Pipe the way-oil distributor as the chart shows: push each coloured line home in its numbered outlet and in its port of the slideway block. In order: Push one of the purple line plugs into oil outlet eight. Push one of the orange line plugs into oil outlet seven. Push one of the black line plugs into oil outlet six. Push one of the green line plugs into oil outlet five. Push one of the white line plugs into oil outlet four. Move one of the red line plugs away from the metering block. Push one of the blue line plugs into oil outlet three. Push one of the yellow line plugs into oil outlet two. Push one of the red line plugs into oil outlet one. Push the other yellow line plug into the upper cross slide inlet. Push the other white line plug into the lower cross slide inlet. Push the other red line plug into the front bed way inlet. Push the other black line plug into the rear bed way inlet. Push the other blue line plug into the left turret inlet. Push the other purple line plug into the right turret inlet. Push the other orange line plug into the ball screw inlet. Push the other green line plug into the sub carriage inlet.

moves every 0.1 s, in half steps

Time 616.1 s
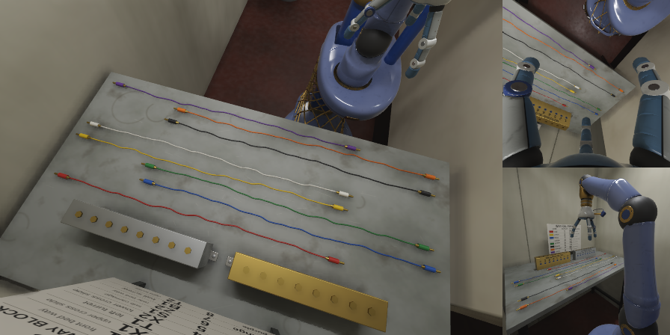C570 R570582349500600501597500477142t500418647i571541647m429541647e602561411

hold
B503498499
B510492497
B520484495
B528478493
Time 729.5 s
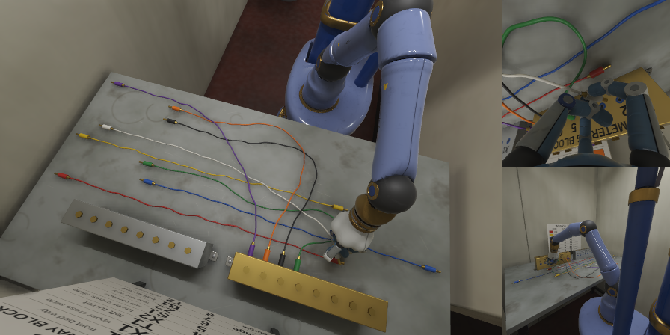C570 R555655252488593465526469409020t500528602i512505631m488504632e569572352

R479504493501554513500
R479506493502552512500
R477506493502544512500
R473506493502536510500
R471506492502524505500
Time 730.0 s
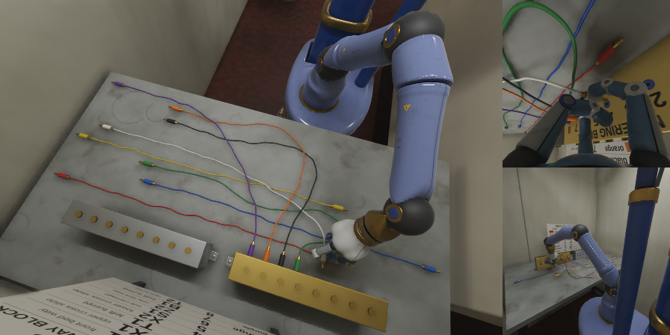C570 R547656251465591477485471406020t500528602i513505631m488505632e577578344

R471506492501512503500
R478504495501506503500
hold
hold
R499500502
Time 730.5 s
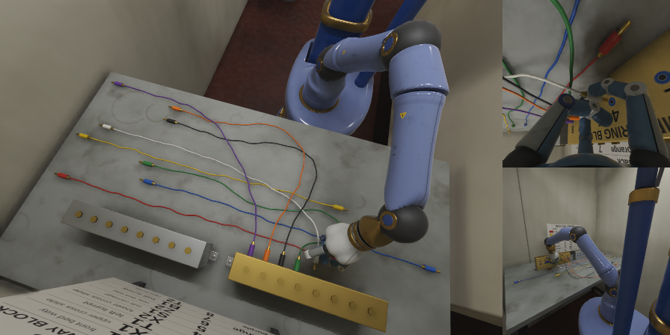C570 R543657250463590479482471406020t500528602i513505631m488504632e577581341

hold
hold
hold
R500496489503500499500
R498494480505502498500
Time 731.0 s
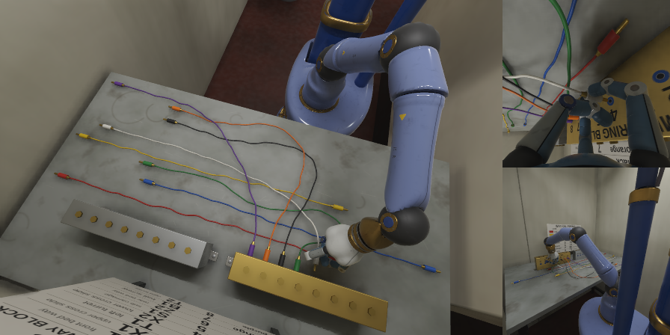C570 R543657249463591480482472406020t500528602i513505631m488505632e577581340

R494498482505502498500
R492502492
R493502497
R493504497
R493504495
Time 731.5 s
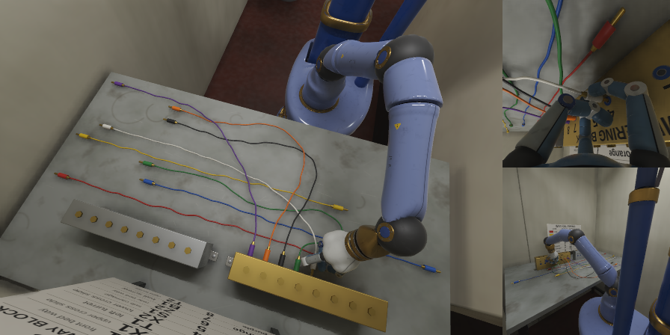C570 R541657246464591482481474405020t500528602i513505631m488505632e575584337

R493502495
R497498497496500500500
R500498496491498501500
R502496494490496502500
R501498492490496504500
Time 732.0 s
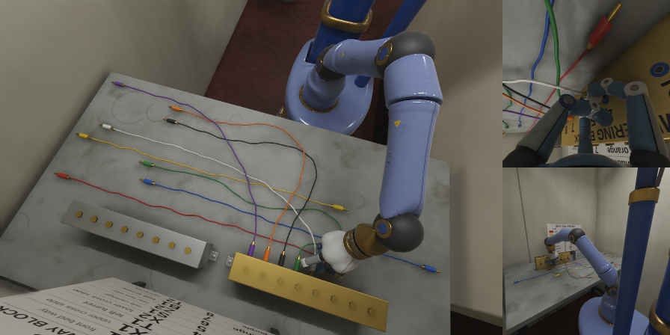C570 R541657245463590478482470406020t500528602i512504631m488504631e575583338

R499498491488496504500
R499498493490498502500
R497500492495498502500
R498500490
hold
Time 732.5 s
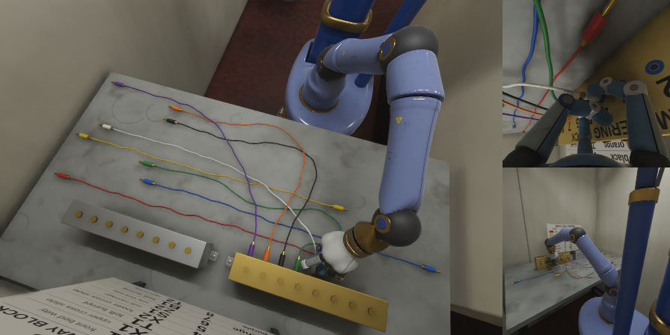C570 R541657243462588471485463408020t500528602i513503631m488503631e576582340

hold
hold
Rt500500497i507504501m492504502
Ri510507506m491507506
Ri509510506m492510506
Ri505507505m495507505
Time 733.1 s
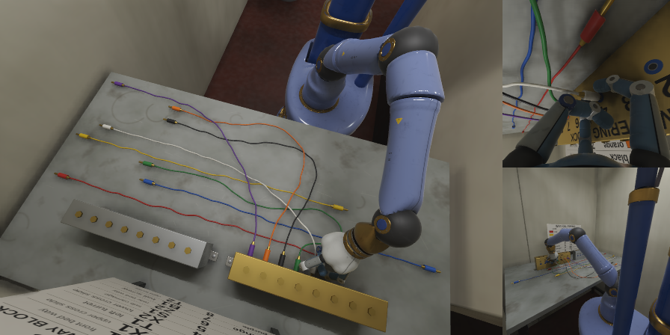C570 R541657243462588471485463408033t500528599i521510636m480510636e576582339

Ri497501503m502501503
Rt500500501i494497502m505498502
Rt500500502
Ri496498502m503498502
Rt500500502i499500502m501499502
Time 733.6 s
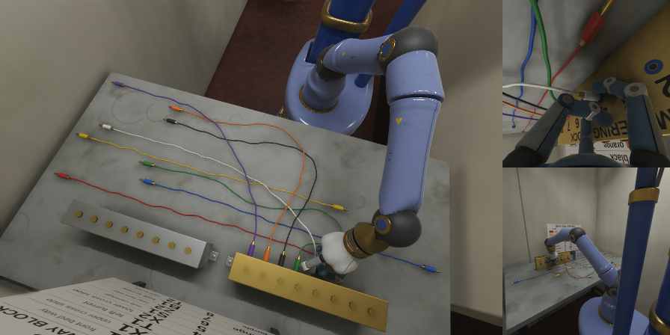C570 R541657243462588471485463408027t500528601i515509640m484509640e576582339

Ri500500503m500500503
Ri502501503m499501503
Ri502501503m498502503
R501498503i504502504m495503504
R509490519i504502504m496502504
R516484535
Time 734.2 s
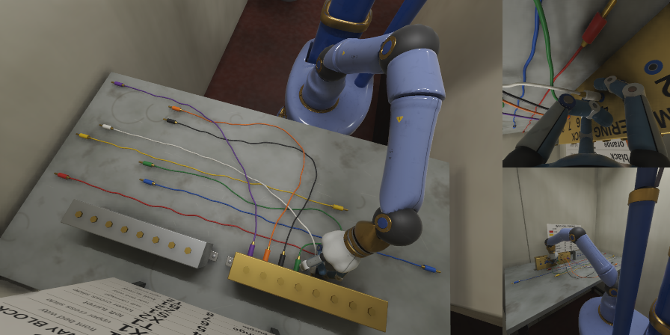C570 R541656244462588471485463408033t500528602i520511645m480512645e577581341

R514484530i502501502
R505492513500502500500
R500498504
hold
hold
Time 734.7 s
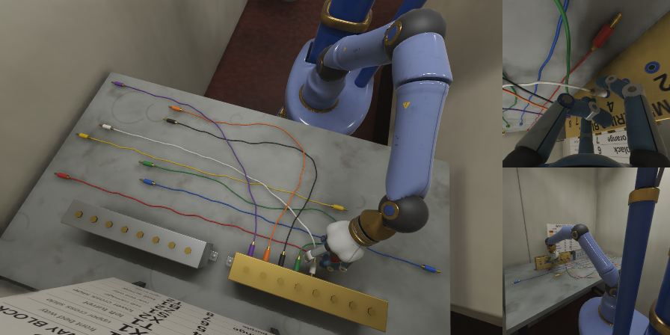C570 R543654248461587471484463409036t500528602i522512647m479512647e578578345

hold
Ri490495500m511494499
Ri484491494m516491494
Ri484491493m516491493
Ri484490490m516491491
Ri486492492m514492492
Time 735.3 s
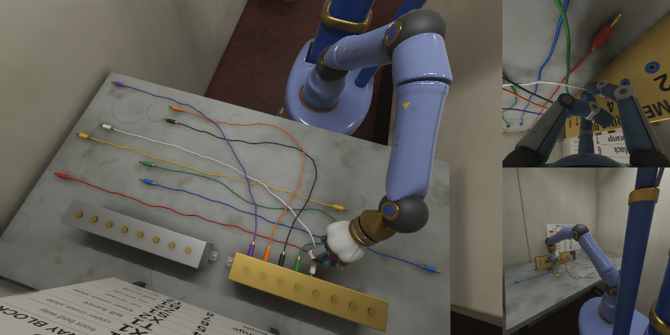C570 R543654248461588471484463409015t500528602i508505642m492504642e578578345

Ri486492491m515493490
Ri484494489m516494488
Rt500500499i484494489m518495487
Rt500500498m515495490
Rm512496493
Rm512497493
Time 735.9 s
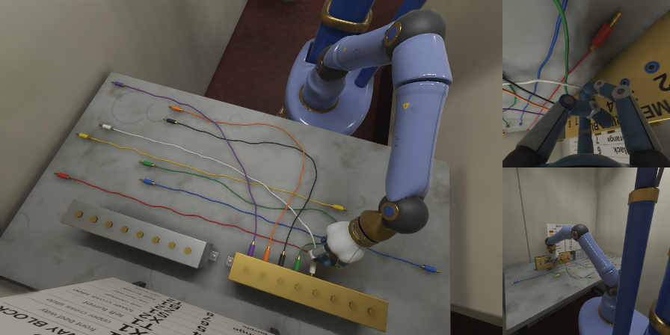C570 R543654248461587471484463409011t500528600i506501641m494500641e578578345

Rt500500501m515496491
Rm518497488
R500498496t500500502m520499487
R496498488m521501487
R494500482i484495489m522502486
R493500480m521504488
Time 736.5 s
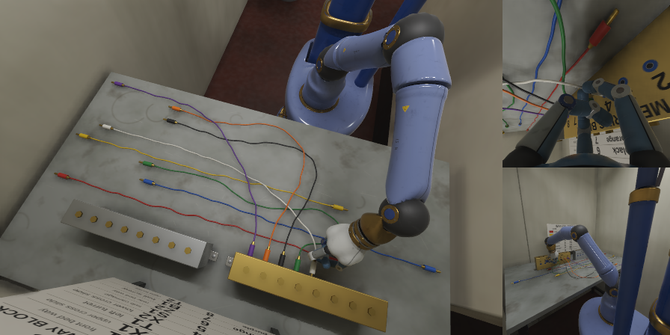C570 R543654247461588471484463408012t500528602i508497640m495496640e577579343

R492500477t500500498i484499491m520506489
R493502475m519509491
R494502474i484503494m518511492
R495502476i485504494
R495502476
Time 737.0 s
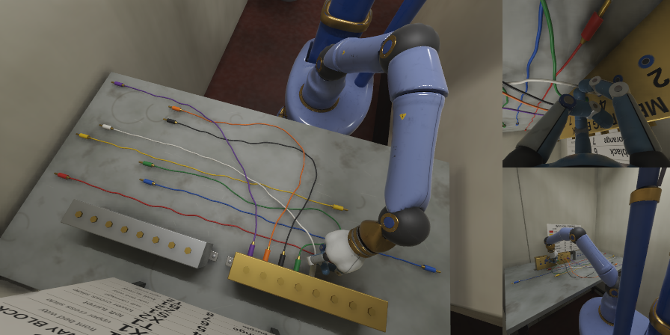C570 R542654244461588472484464408018t500528600i508492638m495491637e576582340

R495502476
hold
R495504481
hold
Rt500500502
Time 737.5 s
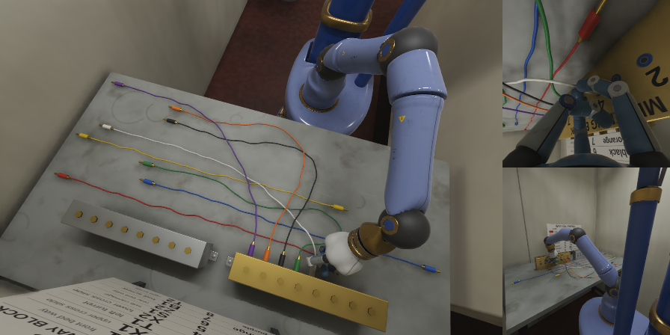C570 R541654243461588472484464408021t500528600i508488637m495488635e576583339

R496502483t500489517i494511495m504513497
R499504493t500467531i499516494m497519496
R502504505t500464527i506522494m490525496
R506498518t500468515i511524493m486528496
R507496525t500475509i510516496m489520496
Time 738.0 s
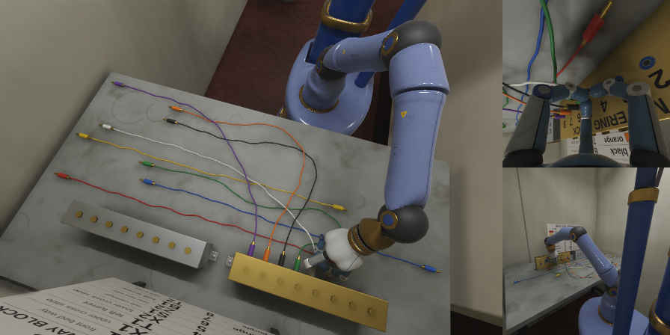C570 R542654245461587471484463409015t500491630i515510629m485512630e577580341

R507488520t500485504i505504501m495504501
R505476515i501498504m500497504
R504464517m502495503
R507456520501496498500m502496501
R510458517503482499500
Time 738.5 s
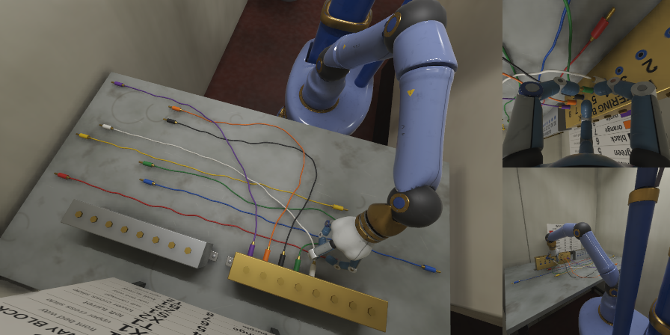C570 R544646250463588470487463408025t500480633i518511632m482510632e577575348

R512468512503466497500m501499500
R516480504506454496500
R519494497506448496500
R520506493508444497500
R519510491508444497500
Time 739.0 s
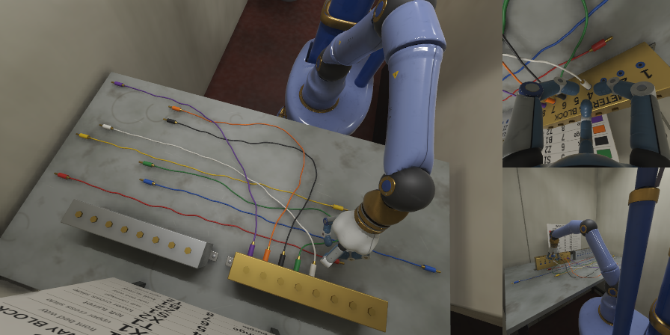C570 R549643250481591462529468410024t500480633i517510632m483510632e570572353

R517514490508446497500
R516516487508446497500
R515518489507446499500
R515520489509444499500
R515518489509444499500
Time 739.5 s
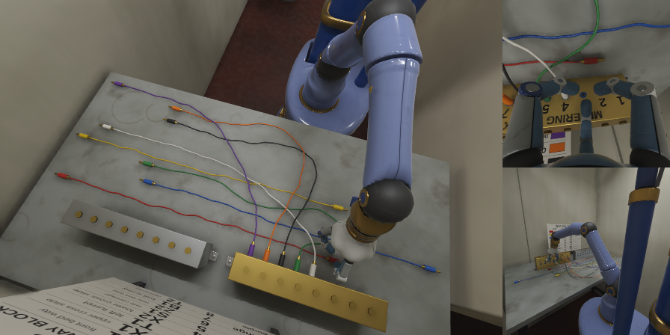C570 R554648247501594465570474433024t500480633i517510632m483510632e563575349

R514520488508444501500
R514520488507446503500
R515520489507446503500
R515520489506448502500
R511518489506452502500
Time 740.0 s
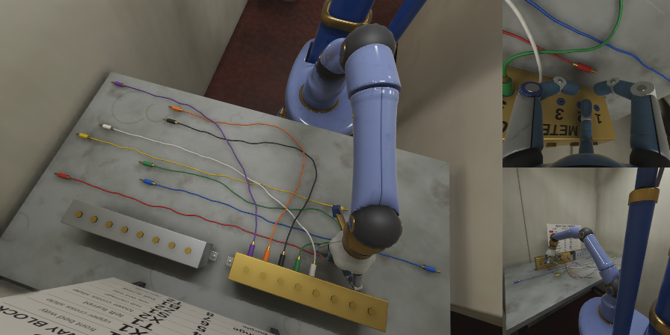C570 R558653244513596475593480470024t500480633i517510632m483510632e556582341

R510516491505458504500
R509514493503466503500
R509512493501476503500
R509512495501486503500
R505508498502494501500
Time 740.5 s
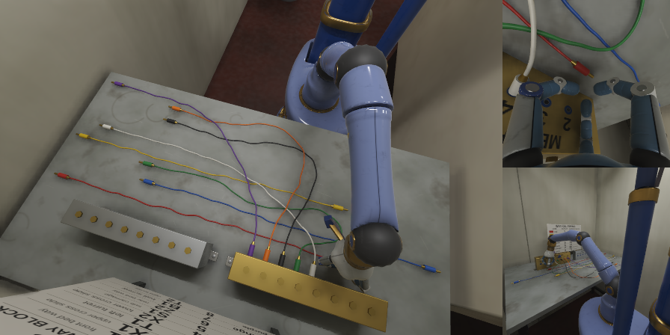C570 R561657243516597482598483496024t500480633i517510632m483510632e555589335

R503502499
hold
hold
Rt500506503
Rt500512504
Rt500518497
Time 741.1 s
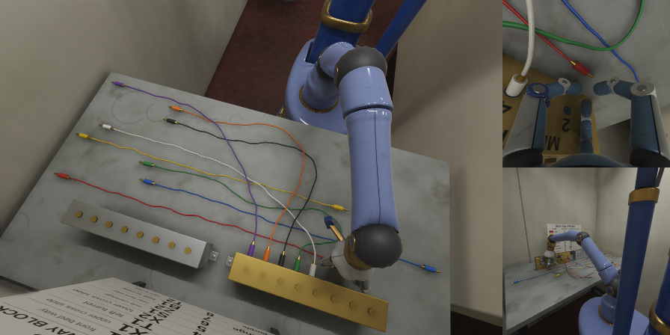C570 R561658242516597483598483497019t500488636i517510632m483510632e555589334

Rt500523486
Rt500522485
Rt500520483
Rt500518482
Rt500516481
